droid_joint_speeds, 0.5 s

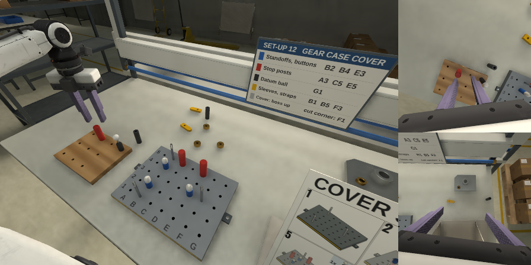R joints 124 64 -91 110 -81 105 -117, 438 -333 310, 28 -9 -95, -31 -95 0, 128. L joints 92 72 -84 72 89 -98 22, 463 543 131, -1 -1 -100, 36 -93 1, 40. Torso joints 372. Base. Camera 148 31 498, 69 27 -67, 37 -93 0

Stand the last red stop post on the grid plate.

[0.00, 0.00, 0.00, 0.00, 0.00, 0.00, 0.00, 0.00, -0.11, 0.00, -0.02, -0.14, 0.00, 0.13, -0.14, 0.69, -0.001, 0.000, 0.000, 0.000]
